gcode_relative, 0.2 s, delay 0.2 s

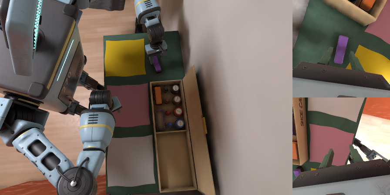R 293 -115 157, 6 -7 -100, -74 -67 0, 50. L 435 259 71, 13 -22 -97, -85 -52 0, 52. Base. Camera 491 -236 1039, -6 26 -96, 97 23 0

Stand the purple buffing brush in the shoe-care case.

T2 G91 G1 X-0.4 Y0.0 Z-10.5
